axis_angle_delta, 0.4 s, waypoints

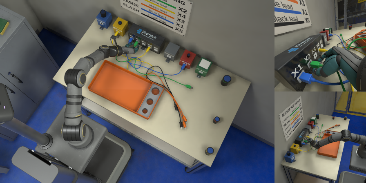R 695 19 42, 85 0 -53, 0 -100 0, 15, tips 12 20 104, 13 58 105, 6 37 63. Base. Camera -27 -471 1619, 28 20 -94, 50 -87 -3

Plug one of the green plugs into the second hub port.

position: 0.1 0.0 0.0; gripper: 0.5; thumb: 0.0 0.5 0.0; index: 0.0 -0.9 0.0; middle: 0.0 0.0 0.0
base: 0.0 0.0 0.0
